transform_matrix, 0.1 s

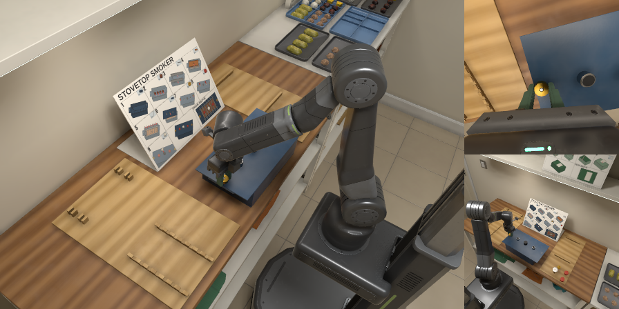R 447 119 103, 0 0 -100, -17 -99 0, 27. Base. Camera 95 743 1036, 31 -58 -75, -84 -54 7
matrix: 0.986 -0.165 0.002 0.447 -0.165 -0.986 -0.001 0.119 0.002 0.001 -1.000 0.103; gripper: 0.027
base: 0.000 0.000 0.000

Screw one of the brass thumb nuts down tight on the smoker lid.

matrix: 0.899 -0.439 0.001 0.447 -0.439 -0.899 -0.002 0.119 0.001 0.002 -1.000 0.104; gripper: 0.000
